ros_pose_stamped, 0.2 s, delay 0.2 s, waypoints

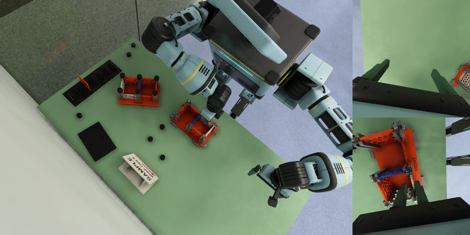R 343 49 86, 0 1 -100, -100 0 0, 22. L 439 385 152, 0 0 -100, 0 -100 0, 110. Base. Camera 799 163 1028, -34 -21 -91, -67 74 8
right_pose: {position: {x: 0.3434, y: 0.0485, z: 0.0861}, orientation: {x: -0.706, y: 0.708, z: 0.002, w: 0.001}}
right_gripper: {position: 0.0220}
left_pose: {position: {x: 0.4388, y: 0.3853, z: 0.1518}, orientation: {x: 1.000, y: 0.000, z: 0.000, w: 0.001}}
left_gripper: {position: 0.1100}
base: {forward: 0.0000, left: 0.0000, turn_left: 0.000}

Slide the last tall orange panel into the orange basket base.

right_pose: {position: {x: 0.3826, y: -0.0240, z: 0.1161}, orientation: {x: -0.706, y: 0.708, z: -0.003, w: 0.000}}
left_pose: {position: {x: 0.4385, y: 0.3849, z: 0.1513}, orientation: {x: 1.000, y: 0.001, z: 0.000, w: 0.001}}
base: {forward: 0.0000, left: -0.0005, turn_left: 0.000}
